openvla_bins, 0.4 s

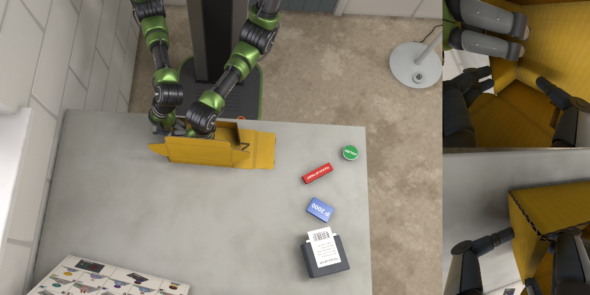R -171 -40 1509, 27 55 79, 96 -8 -28, 3, tips 0 -10 125, 12 11 128, -12 11 129. L -139 -6 1453, -60 30 74, 80 28 54, 69, tips 0 41 140, 12 -46 141, -12 -44 141. Base. Camera 1435, -1 -31 -95

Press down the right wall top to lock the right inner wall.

128 129 129 130 112 140 0 128 128 128 128 128 128 128 128 128 129 132 139 128 128 128 122 128 128 128 128 132 128 128 131 128 128 128 128
